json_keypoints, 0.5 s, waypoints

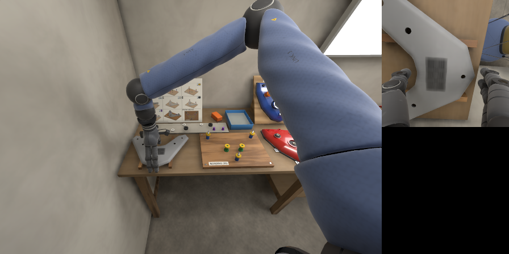R 623 84 39, -1 0 -100, -99 14 1, 152, tips 0 -92 176, 15 91 178, -15 91 178. Base. Camera 141 -17 599, 76 -13 -64, -17 -99 0
{"arm": {"points": [624.4, 84.5, 159.5, 708.6, 72.4, 38.7, 537.9, 95.9, 40.3], "thumb": [0.0, -91.5, 176.4], "index": [15.2, 90.8, 178.0], "middle": [-15.2, 91.1, 178.0]}, "base": [0.0, 0.0, 0.000]}

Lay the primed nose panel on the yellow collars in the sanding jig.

{"arm": {"points": [624.0, 84.2, 153.0, 708.6, 72.3, 32.4, 537.9, 95.8, 33.5], "thumb": [0.0, -92.2, 176.5], "index": [15.2, 90.3, 178.0], "middle": [-15.2, 91.0, 178.0]}}
